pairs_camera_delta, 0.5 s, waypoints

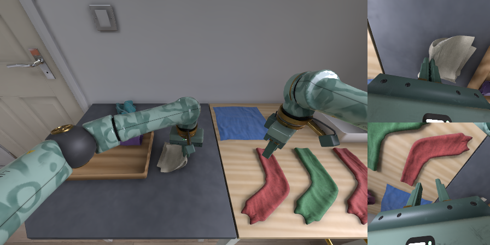R 266 85 455, 0 73 68, -76 44 -48, 35. L 10 119 572, 0 74 67, -99 -9 10, 3. Base. Head 0 42. Camera 501, 0 -74 -67

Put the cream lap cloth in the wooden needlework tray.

R: position x=+0 y=+0 z=+0 | L: position x=-95 y=-100 z=-99 rotation rx=-0.2 ry=-5.4 rz=-5.0 grip=+2 | base forward=+0 left=+0 turn_left=+0.0
